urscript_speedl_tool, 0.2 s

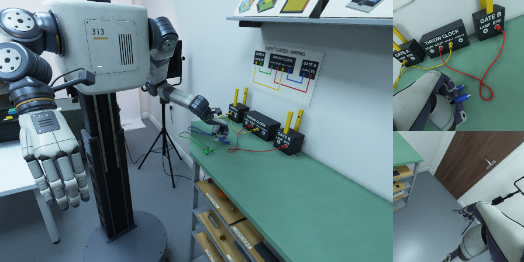R -228 284 338, 0 100 0, 67 0 -75, 96, tips 15 -12 123, 21 106 124, 4 106 125, -13 107 122, -28 104 102. L 146 518 944, 17 97 -20, -75 0 -66, 1, tips 18 -34 106, 19 -57 108, 7 -44 63, -10 -41 57, -22 -41 52. Base. Camera 546, 2 45 90, 100 -5 0

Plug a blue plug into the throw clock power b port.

speedl(in_tool([0.000, 0.000, 0.000, 0.00, 0.00, 0.00]), a=5) # right
rq_move(0) # right
set_thumb([0.000, 0.000, 0.000]) # right
set_index([0.000, 0.000, 0.000]) # right
set_middle([0.000, 0.000, 0.000]) # right
set_ring([0.000, 0.000, 0.000]) # right
set_little([0.000, 0.000, 0.000]) # right
speedl(in_tool([0.000, 0.000, 0.000, 0.00, 0.00, 0.00]), a=5) # left
rq_move(255) # left
set_thumb([0.000, 0.000, 0.000]) # left
set_index([0.000, 0.000, 0.000]) # left
set_middle([0.000, 0.000, 0.000]) # left
set_ring([-0.004, -0.005, -0.005]) # left
set_little([-0.002, -0.006, -0.004]) # left
set_base([0.000, 0.000, 0.00])
